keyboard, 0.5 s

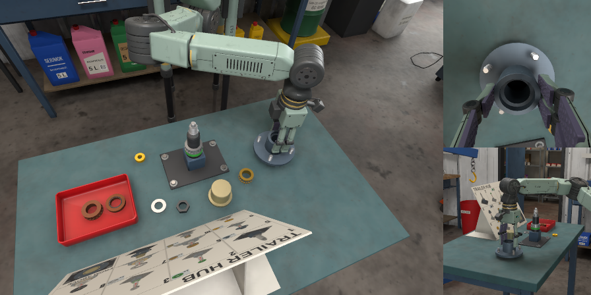R 200 577 457, 0 100 0, 12 0 -99, 56. Base. Camera 642, 6 81 58, 100 -7 0

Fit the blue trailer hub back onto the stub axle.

> a7 r41 s1 x10
